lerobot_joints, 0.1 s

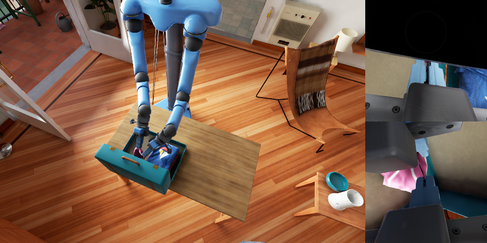R joints -33 46 61 -18 -66 -51, 736 137 230, 69 11 -71, 72 -13 68, 2. L joints 8 35 74 35 -72 -117, 760 191 208, 61 -47 -64, -67 12 -73, 7. Torso joints 674. Base. Camera 1097 530 1310, -50 -17 -85, -39 92 4
{"right_j1.pos": -33.2, "right_j2.pos": 45.7, "right_j3.pos": 61.4, "right_j4.pos": -18.5, "right_j5.pos": -66.5, "right_j6.pos": -50.8, "right_grip.pos": 2, "left_j1.pos": 8.4, "left_j2.pos": 34.7, "left_j3.pos": 74.4, "left_j4.pos": 35.4, "left_j5.pos": -72.5, "left_j6.pos": -117.1, "left_grip.pos": 8, "t1.pos": 673.9, "forward.pos": 0.0, "left.pos": 0.0, "turn_left.pos": 0.0}

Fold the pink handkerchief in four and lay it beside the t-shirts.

{"right_j1.pos": -33.2, "right_j2.pos": 45.6, "right_j3.pos": 61.7, "right_j4.pos": -18.4, "right_j5.pos": -66.6, "right_j6.pos": -50.8, "right_grip.pos": 0, "left_j1.pos": 8.4, "left_j2.pos": 34.7, "left_j3.pos": 74.5, "left_j4.pos": 35.4, "left_j5.pos": -72.5, "left_j6.pos": -117.0, "left_grip.pos": 7, "t1.pos": 673.8, "forward.pos": 0.1, "left.pos": -0.2, "turn_left.pos": 0.0}
